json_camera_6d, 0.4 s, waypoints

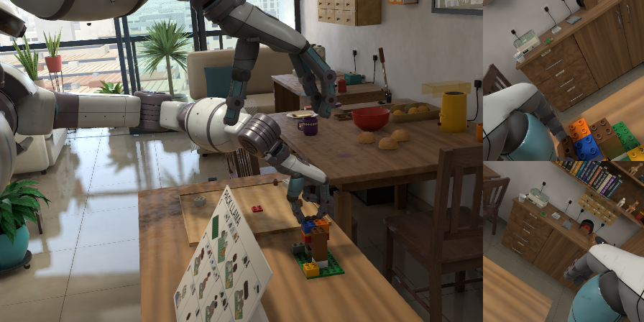R 54 -80 843, 7 95 30, 98 -13 18, 119, tips 21 -14 152, 30 130 154, 6 130 155. L 177 139 1402, 7 96 28, -98 12 -17, 13, tips 22 -34 153, 23 -80 155, 9 -56 79. Base. Camera 684, -7 -95 -30
{"right": {"position": [0.054, -0.080, 0.843], "rotation": [-0.206, -0.280, 0.938, 0.976, -0.130, 0.175], "gripper": 0.119, "thumb": [0.021, -0.014, 0.152], "index": [0.030, 0.130, 0.154], "middle": [0.006, 0.130, 0.155]}, "left": {"position": [0.177, 0.139, 1.402], "rotation": [0.197, 0.263, -0.944, -0.978, 0.121, -0.170], "gripper": 0.013, "thumb": [0.022, -0.034, 0.153], "index": [0.023, -0.080, 0.155], "middle": [0.009, -0.056, 0.079]}, "base": [0.000, 0.000, 0.000]}

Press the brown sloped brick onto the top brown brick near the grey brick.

{"right": {"position": [0.054, -0.079, 0.843], "rotation": [-0.206, -0.280, 0.938, 0.976, -0.130, 0.176], "gripper": 0.119, "thumb": [0.021, -0.014, 0.152], "index": [0.030, 0.130, 0.154], "middle": [0.006, 0.130, 0.155]}, "left": {"position": [0.180, 0.149, 1.403], "rotation": [0.197, 0.263, -0.944, -0.978, 0.121, -0.170], "gripper": 0.000, "thumb": [0.024, -0.053, 0.148], "index": [0.026, -0.063, 0.150], "middle": [0.009, -0.056, 0.079]}, "base": [0.000, 0.000, 0.000]}
